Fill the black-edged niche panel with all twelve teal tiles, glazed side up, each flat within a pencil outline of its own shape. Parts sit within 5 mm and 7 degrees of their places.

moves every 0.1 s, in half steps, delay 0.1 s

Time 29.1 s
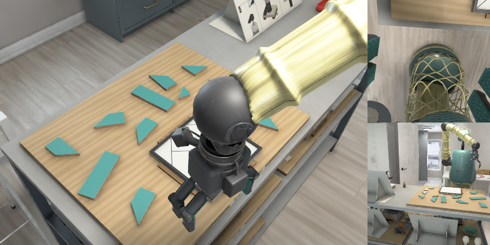C548 R514641330499600500582500557112e617525356

hold
B505500506
B518500521
R496502501 B533501538
B543502550
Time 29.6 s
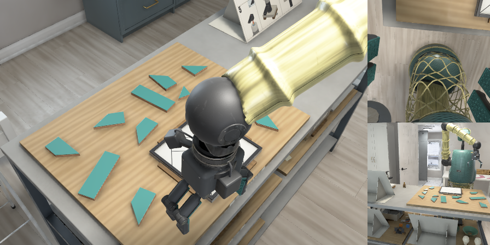C548 R509641328499600501579501561112e612525358

B546502553
B541502547
B528501533
B513500513
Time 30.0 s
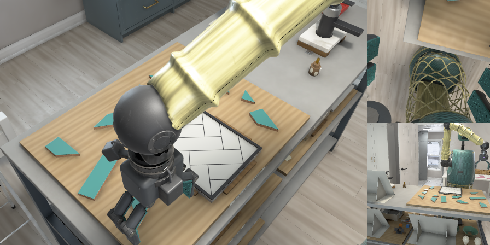C548 R488642324500600500570500572112e587525369

R507496499
hold
hold
hold
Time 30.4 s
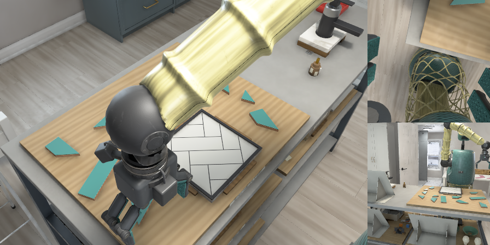C548 R487641324499600500569500572112e582525371

hold
hold
hold
hold
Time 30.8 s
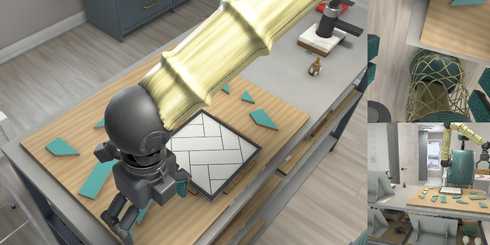C548 R487641324499600500569500572112e582525371

R505502515500500500460
R512504532500500500460
R521510564500500500460
R528516592500500500467e535506559
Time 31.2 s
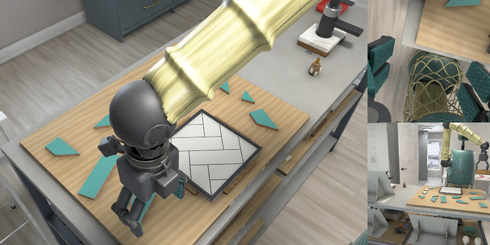C548 R488642329499600500569500573077e584525372

R533520609e543510571
R538524618e546512572
R539526619e549514569
R538528618e547518567
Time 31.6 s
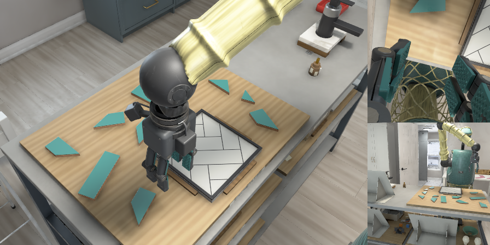C548 R496647354499600500569501573056e593527387

R536530619e545522564
R538534621e545522562
R538534621e544526560
R538536621502500499500e542528559
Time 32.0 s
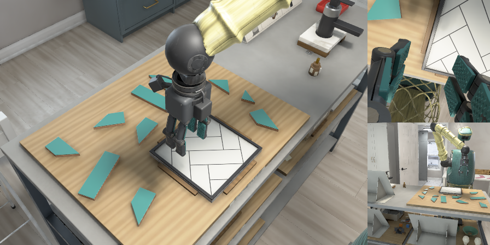C548 R504654380499600500569501573056e603532402

R536540622e540532558
R536542622e540534556
R536542622e540536556
R536542622e538538554
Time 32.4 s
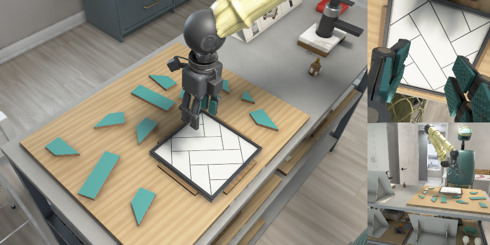C548 R512663406500600500569501573056e613539416

R535542620e537538550
R536544619e536542548
R538542621
R536540622
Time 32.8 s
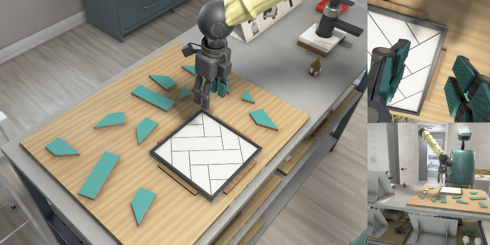C548 R521672433500600500569500573056e622549428

R535538620e531546542
R533536619e531550542
R533532609500502500500
R527526590
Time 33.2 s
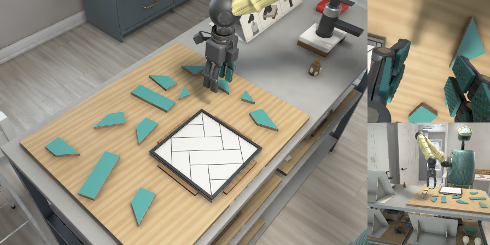C548 R529681459500600499569500572056e629559437

R515516558
R506508529
R502502511
hold
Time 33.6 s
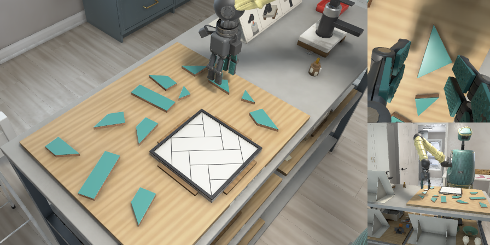C548 R532684470500600499569501572056e632565441

hold
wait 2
R499498498
R497498497
R496498498
